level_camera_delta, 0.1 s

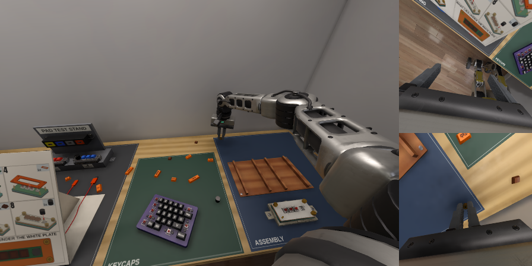R 115 430 565, 0 100 0, -96 0 27, 11. L -397 220 -12, 0 100 0, 88 0 48, 110. Base. Head -29 36. Camera 1300, 0 58 81, 100 0 0

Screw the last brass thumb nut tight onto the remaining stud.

R505478470500485500496 L500500500 B500500500 E500500
